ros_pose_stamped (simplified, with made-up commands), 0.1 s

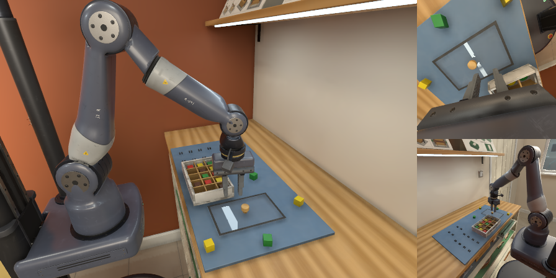R 450 -83 81, 0 1 -100, -98 21 0, 31. Base. Camera 250 -600 509, 23 88 -42, 96 -27 -5
pose: {position: {x: 0.4496, y: -0.0826, z: 0.0809}, orientation: {x: -0.629, y: 0.778, z: 0.002, w: 0.001}}
gripper: {position: 0.0312}
base: {forward: 0.0000, left: 0.0000, turn_left: 0.000}

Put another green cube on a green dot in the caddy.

pose: {position: {x: 0.4621, y: -0.1297, z: 0.0815}, orientation: {x: -0.605, y: 0.797, z: -0.001, w: -0.001}}
base: {forward: 0.0000, left: 0.0000, turn_left: -0.001}
